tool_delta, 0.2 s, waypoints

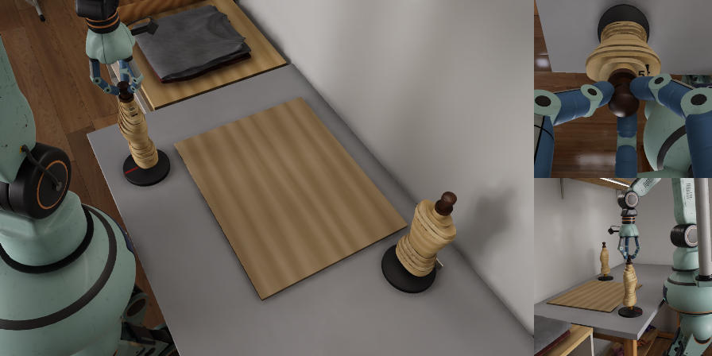R -289 678 756, 1 100 1, -1 1 -100, 19, tips 0 -17 145, 17 5 146, -13 12 146. Base. Camera 961, 2 80 60, 100 -2 0

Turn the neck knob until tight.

R500500499500500500485t500504498i492499497m505494497 B500500500
